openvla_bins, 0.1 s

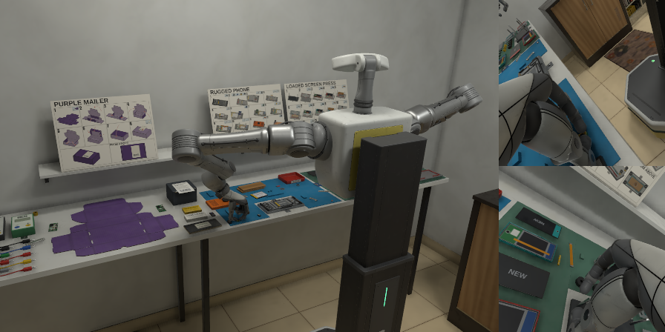R 618 -22 2178, -2 94 35, -22 -35 91, 10, tips 17 32 122, 18 69 124, 7 47 80, -10 44 71. L -50 237 1877, -2 94 35, -95 10 -30, 0, tips 18 -40 122, 19 -61 124, 7 -47 75, -11 -43 66. Base. Camera 896, 2 -93 -35

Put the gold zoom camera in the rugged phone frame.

128 128 128 128 128 128 24 128 128 128 128 128 128 128 128 128 128 128 128 128 126 127 128 128 128 0 128 128 128 128 128 128 128 128 127 128 128 127 128 128 128
